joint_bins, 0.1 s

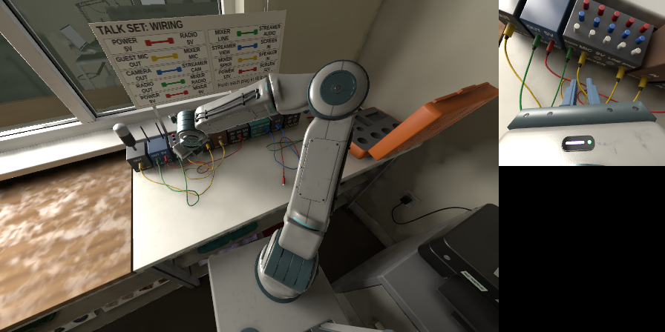R joints 45 37 90 121 -69 47 49, 514 197 83, 47 18 -87, 51 -85 10, 17. Torso joints 320. Base. Camera -2 126 548, 62 -21 -75, -32 -95 0

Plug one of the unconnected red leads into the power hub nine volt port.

143 139 140 135 127 130 100 40 128 128 128 128
